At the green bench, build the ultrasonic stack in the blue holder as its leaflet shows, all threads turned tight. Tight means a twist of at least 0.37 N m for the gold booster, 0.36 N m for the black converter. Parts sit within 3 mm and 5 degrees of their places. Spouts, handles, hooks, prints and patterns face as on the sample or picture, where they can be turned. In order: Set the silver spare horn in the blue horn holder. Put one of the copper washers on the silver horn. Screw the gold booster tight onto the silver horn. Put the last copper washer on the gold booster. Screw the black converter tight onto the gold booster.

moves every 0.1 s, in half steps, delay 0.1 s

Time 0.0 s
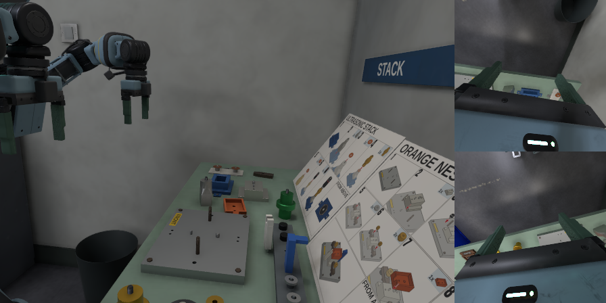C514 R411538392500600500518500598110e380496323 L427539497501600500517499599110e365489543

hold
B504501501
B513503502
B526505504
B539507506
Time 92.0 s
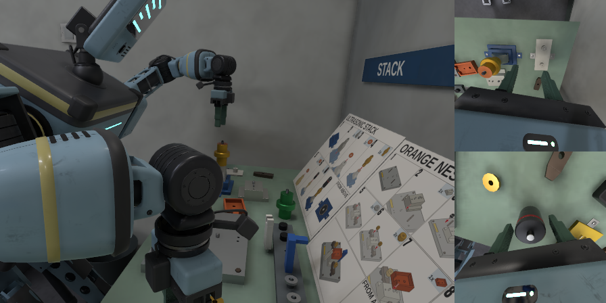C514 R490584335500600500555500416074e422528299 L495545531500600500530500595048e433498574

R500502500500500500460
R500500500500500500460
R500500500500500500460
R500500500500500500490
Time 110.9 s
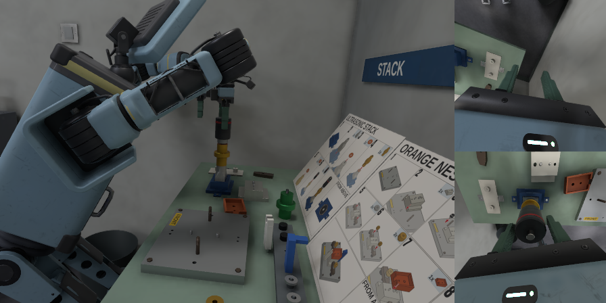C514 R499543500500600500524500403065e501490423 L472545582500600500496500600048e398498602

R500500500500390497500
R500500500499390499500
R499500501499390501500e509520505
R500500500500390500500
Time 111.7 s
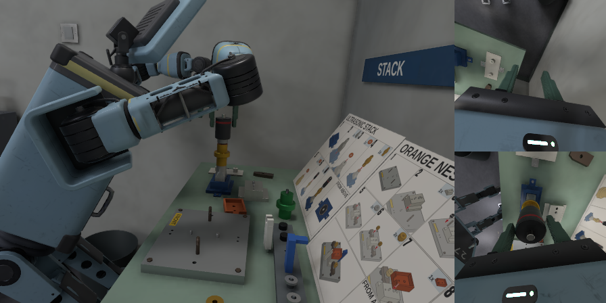C514 R499542500500600500597500525065e507502425 L472545582500600500496500600048e398499602

R499502501500390500500
R500500500500390500500e504514504
R500500500500390500500
R500500500500390500500
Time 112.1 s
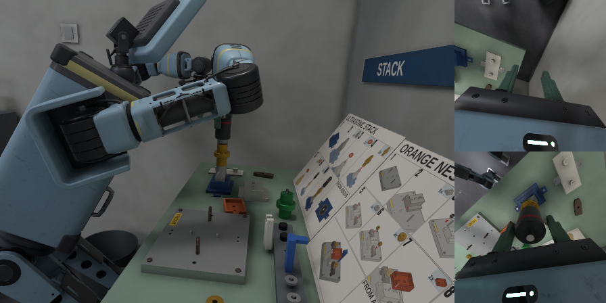C514 R499542500500600500537500593065e508506426 L472545582500600500496500600048e398498602

R500502500499390499500
R500500500499390499500
R500500500500394500500
R500500500500396500500e500500500
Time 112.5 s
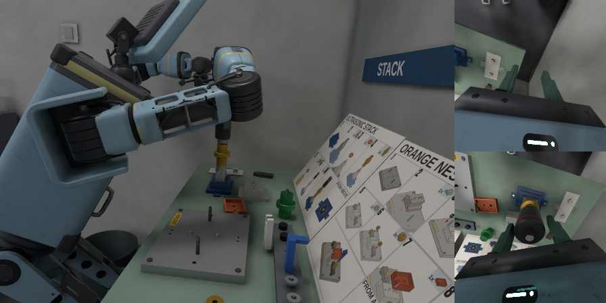C514 R499543500500600500456500590065e509511427 L472545582500600500496500600048e398498602

R500500500499396499500e497486494
R500498500499398499500
R500500500500430500500
R500502500500474500500
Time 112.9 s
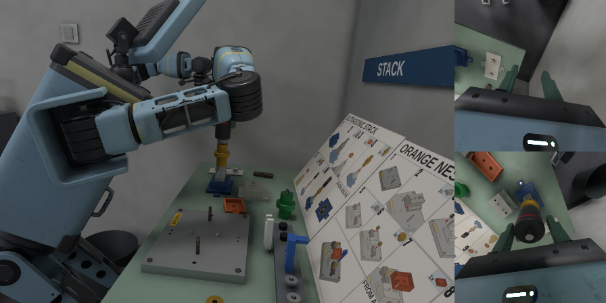C514 R499542500500600500406500535065e509511428 L471545582500600500496500600048e398499602

R500500500500496500500
R500500500500500500485
hold
hold
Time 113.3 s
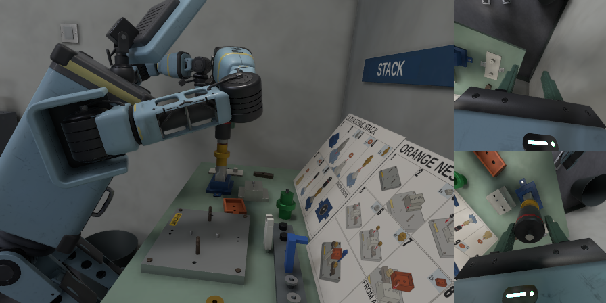C514 R499543500500600500405500530059e510512428 L472545582500600500496500600048e398499602

hold
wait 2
R500500500500546500500e494474495
R500500500500592500500
R500500500500606500500
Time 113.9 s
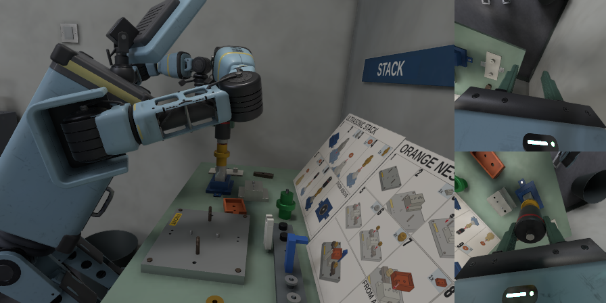C514 R499543500500600500410500543052e509509427 L472545582499600500496500600048e398498602

R500500500500608500500
R500500500501608501500e494478492
R499500501501608501500
R499500501500608500500
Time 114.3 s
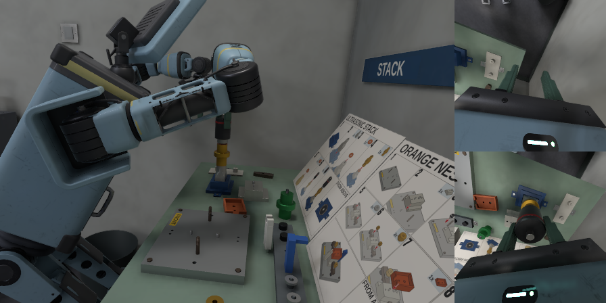C514 R499543500500600500470500595052e508505425 L472545582499600500496500600048e398498602

R499502501501608501500
R499502501501608501500e491476492
R499502501501606501500
R499502501501606501500
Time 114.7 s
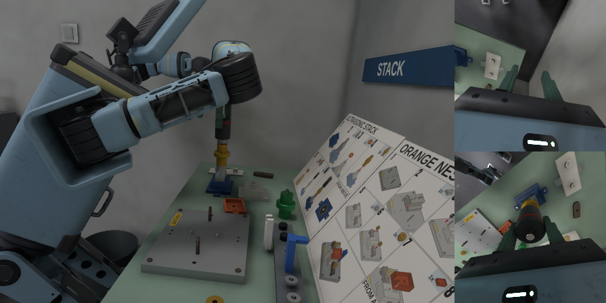C514 R499543500500600500549500587053e506500425 L472545582499600500496500600048e398499602

R499502501501608501500
R500502500500608500500e487472496
R500502500500608500500
R499502501500608500500
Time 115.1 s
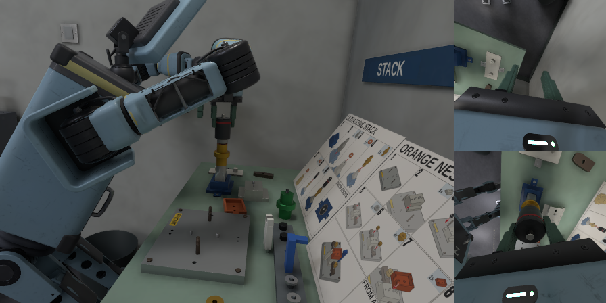C514 R499543500500600500597500523053e504494424 L472545582500600500496500600048e398498602

R499502501500606500500
R499502501500606500500e480470498
R500502500500608500500
R500502500500608500500
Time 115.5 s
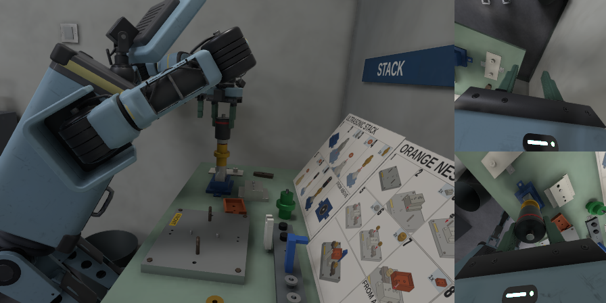C514 R499543500500600500583500445052e500488423 L472545582499600500496500600048e398499602

R500502500500606500500
R500502500500606500500e475468504
R500502500500608500500
R499502501500608500500
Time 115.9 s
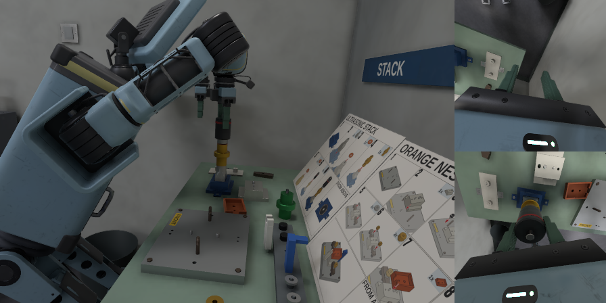C514 R499543500500600500517500401052e495482423 L472545582500600500496500600048e398499602

R500502500500608500500
R500504500500608500500
R500504500500602500500
R500502500500572500500
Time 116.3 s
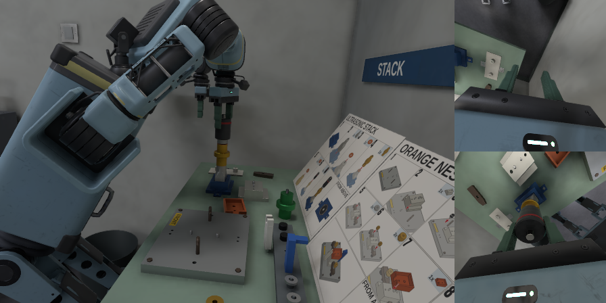C514 R499543500500600500439500421052e489476425 L472545582500600500496500600048e398499602

R500502500500540500512e499498501
R500502500500518500500
hold
hold
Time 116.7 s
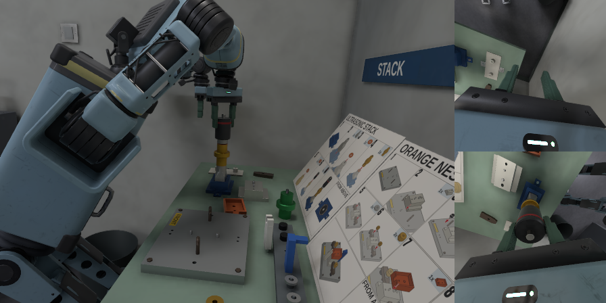C514 R499543500500600500414500449052e488474425 L472545582500600500496500600048e398498602

hold
R500500500
hold
hold
R499500501500454500500e544542489
